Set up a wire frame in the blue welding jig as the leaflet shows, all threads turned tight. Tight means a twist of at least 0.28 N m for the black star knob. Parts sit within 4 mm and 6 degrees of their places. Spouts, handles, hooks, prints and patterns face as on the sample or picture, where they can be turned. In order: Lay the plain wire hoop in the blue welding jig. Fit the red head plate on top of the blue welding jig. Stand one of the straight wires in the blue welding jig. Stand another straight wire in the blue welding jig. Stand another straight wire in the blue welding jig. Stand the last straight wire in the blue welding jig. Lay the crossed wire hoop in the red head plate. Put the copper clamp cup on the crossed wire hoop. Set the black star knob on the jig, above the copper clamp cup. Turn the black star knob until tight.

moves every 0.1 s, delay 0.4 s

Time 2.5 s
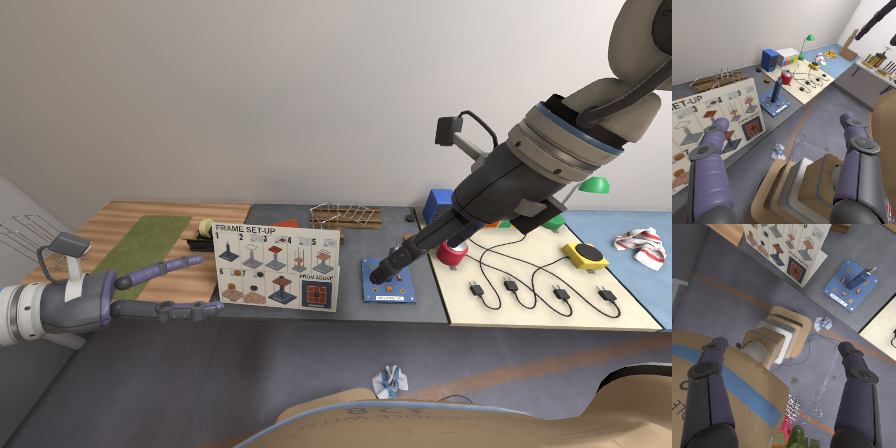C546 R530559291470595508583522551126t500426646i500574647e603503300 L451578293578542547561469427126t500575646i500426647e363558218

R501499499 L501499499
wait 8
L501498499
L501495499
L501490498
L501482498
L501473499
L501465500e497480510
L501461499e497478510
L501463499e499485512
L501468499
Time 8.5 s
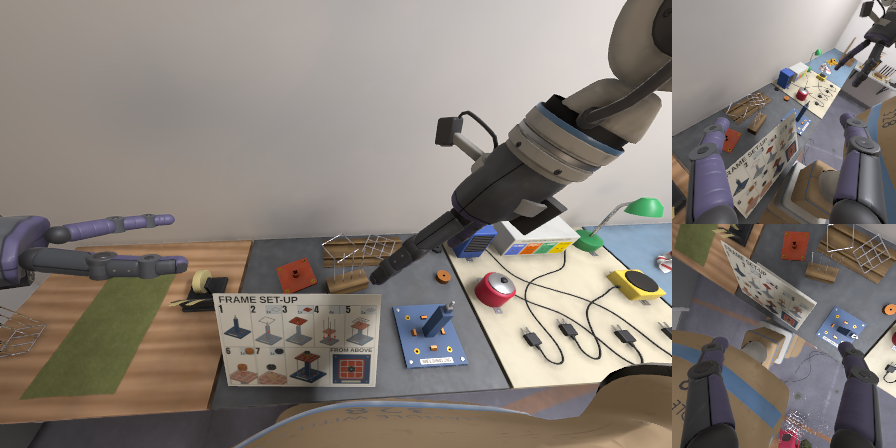C546 R530559291470595508583522551126t500426646i500574647e603503300 L452553293578542547561469427126t500575646i500426647e362548226

R501521499e496526505 L501520499e501524503
R501526500e498527505 L501525499e501527502
R501525499e499525503 L501524498e501526501
R501522498e499523502 L501522498e501524501
R501519498e500521501 L501519499e500522503
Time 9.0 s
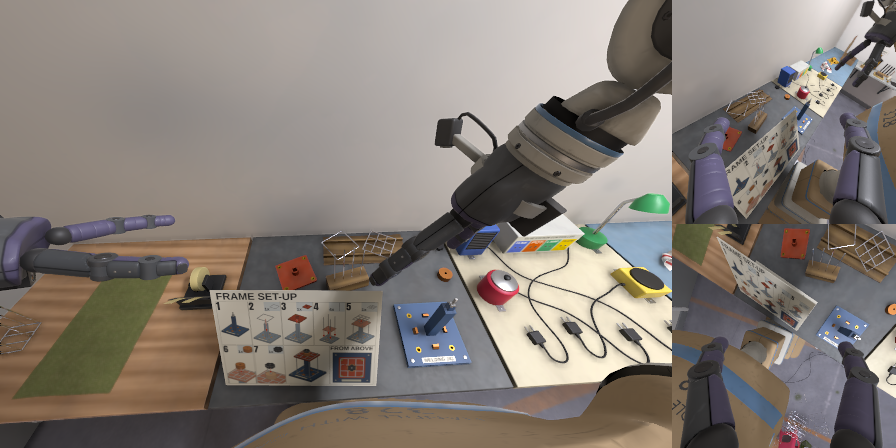C546 R530559291469595508583522551126t500426646i500574647e601504302 L452553293578542547561469427126t500575646i500426647e362548226

R501519499e500521501 L501519499e501523503
R501518499e500520501 L501518499e501521503
R501518499e500521501 L501518499e500521503
R501518499e500521500 L501519499e500522503
R501522499e500522501 L501522499e500524502
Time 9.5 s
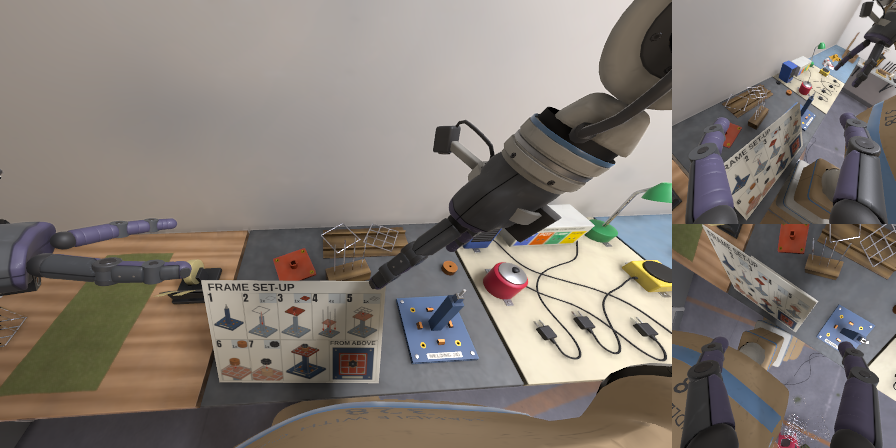C546 R530561291470595508583522551126t500426646i500574647e601505303 L452554293578542547561469427126t500575646i500426647e362549226

R501521498e499522501 L501520499e501524503
R501520498e499522501 L501519499e501523503
R501520499e500522501 L501520498e500523502
R501522499e503519497 L501522498e500525502
R501521499e509513490 L501521499e500525503
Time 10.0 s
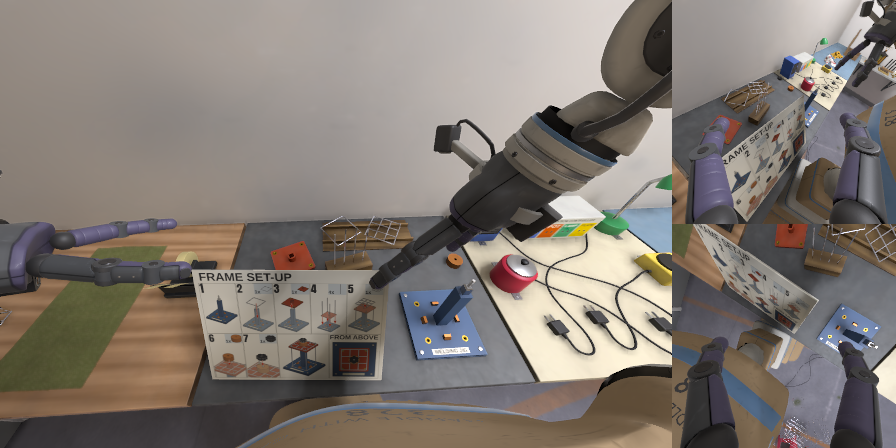C546 R531561290470595508583522551126t500426646i500574647e601505303 L452554293578542547561469427126t500575646i500426647e362550226

R501520499e512508485 L501520499e500523503
R501520499e512507484 L501520499e500520500
R501519499e510507483 L501519498e498513496
R501515499e509508483 L501515499e497506494
R501510498e507506484 L500510499e497501494
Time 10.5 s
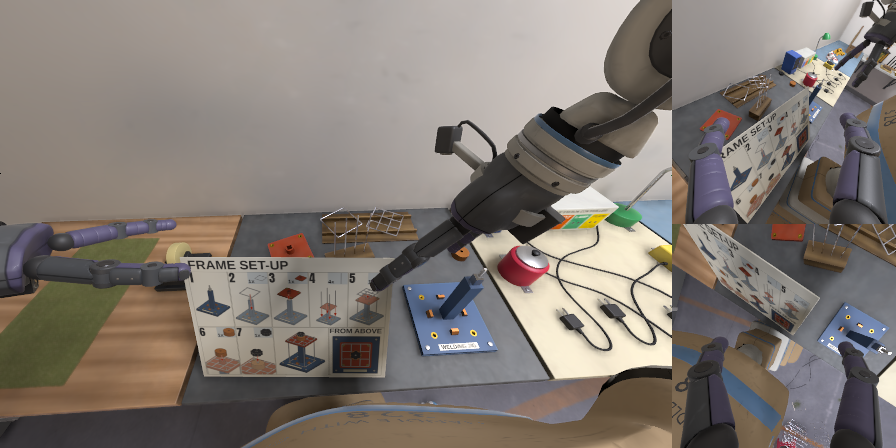C546 R531561290470595508583522551126t500426646i500574647e604503298 L452554292578542547561469427126t500575646i500426647e363552226

Re505502489 L500504499e498497494
R501501499 Le499495496
hold
hold
hold
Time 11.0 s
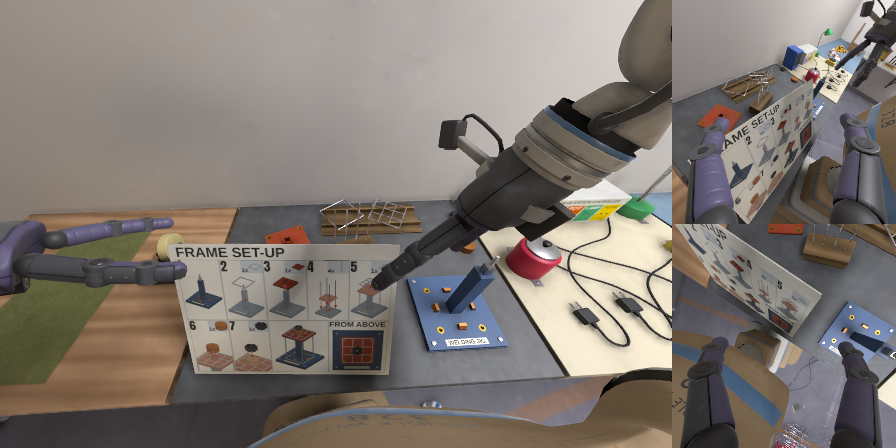C546 R531558289470595509583522551126t500426646i500574647e608496289 L452552291578542547561469427126t500575646i500426647e361545223

R500501503 Lt500498500i500503500
R499503509501500500500 Lt500488500i500512500
R497506519503500500500 Lt500488500i500512500
R494509529504499500500 Lt500489500i500511500
R492513539504499500500e488507514 Lt500493500i500511500
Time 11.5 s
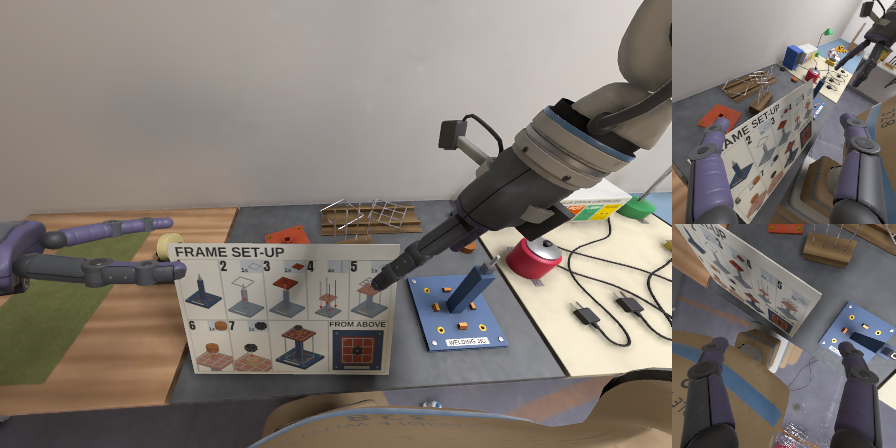C546 R531559289470595508583522551126t500426646i500574647e608496290 L452553291578542547561469427126t500575646i500426647e361545222

R491516545505499500500 Lt500494500i500511500
R491516548506500500500 Lt500495500i500511500
R491516549507500500500 Lt500494500i500511500
R490516548507499500500 Lt500493500i500511496
R490516549507499500500 Lt500492500i500511492
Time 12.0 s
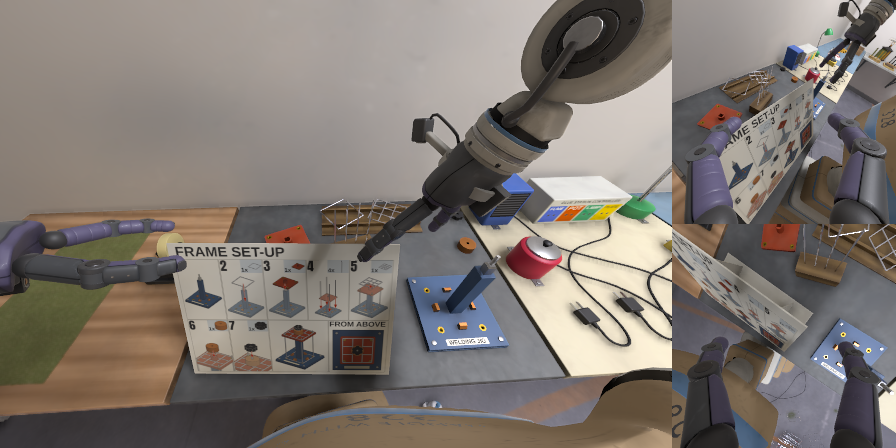C546 R528564304470595512583520553126t500426646i500574647e604498295 L452553291578542547561469427100t500559646i500443647e361545222

R490516550507500500500 Lt500492500i500512486
R490516549507500500500e483511513 Lt500492497i500511487
R490516549507499500500e482511512 Lt500492494i500509491
R490516550507499500500e480512512 Lt500492491i500503496
R490516549506499501500 Lt500490488i500503499
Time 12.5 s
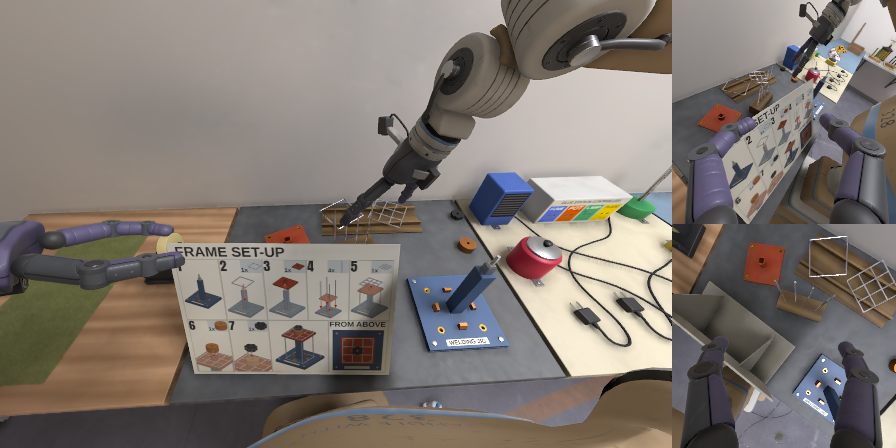C546 R522573331470593521582514556126t500426646i500574647e596505304 L452552291578542547561469427072t500549646i500461642e361545222

R490516550506500501500 Lt500489489
R490516550507500500500 Lt500491495i500504499
R490516549507499500500 Lt500494503i500514495
R490519548507499501500 Lt500505503i500500499
R491523545506500501500 Lt500502497i500497501
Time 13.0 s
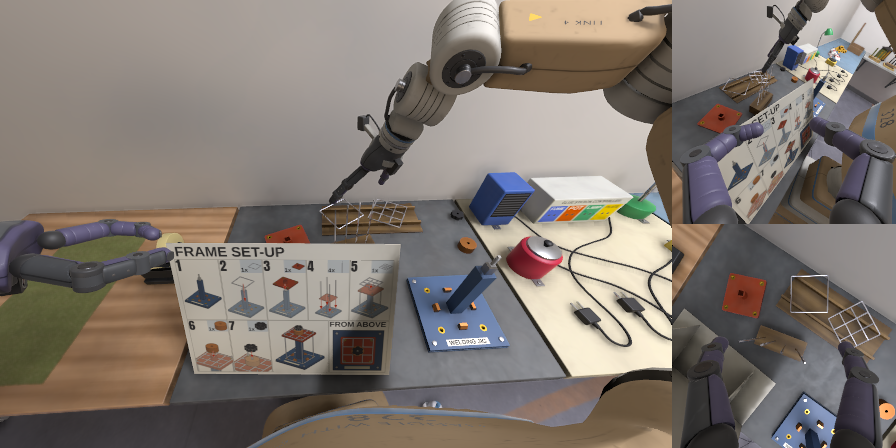C546 R517582357470591529581508558126t500426646i500574647e586511310 L452552291578542547561469427047t500535635i500471631e361545222

R493530537505500500500 Lt500501495
R494537528505500500500 Lt500497496
R496545518 Lt500499500i500503499
R499547509503500501500 Lt500498500i500499500
R501546503 Lt500499500i500499500
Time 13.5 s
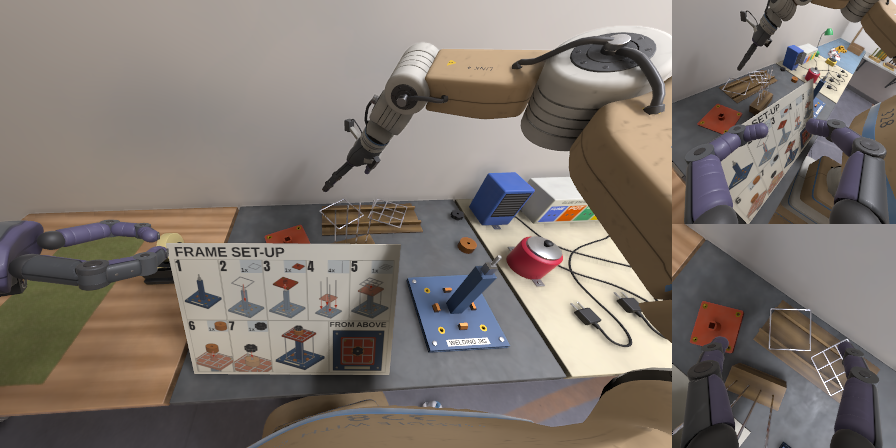C546 R512593382470588537580502559126t500426646i500574647e571520315 L452552291578542547561469427041t500531632i500474630e361545222

R501537500
R501526498
R500515498
R501505498
hold
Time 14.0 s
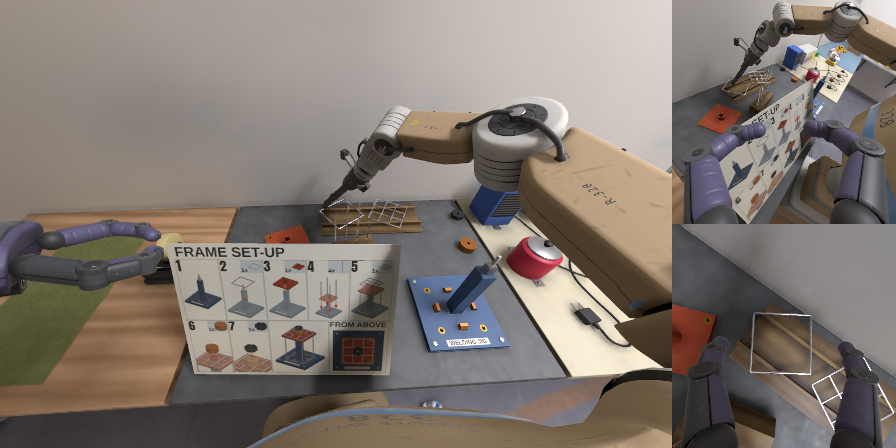C546 R510617389470587540580500560126t500426646i500574647e562537318 L452552291578542547561469427039t500529630i500473630e361545221

hold
hold
hold
hold
R502498498
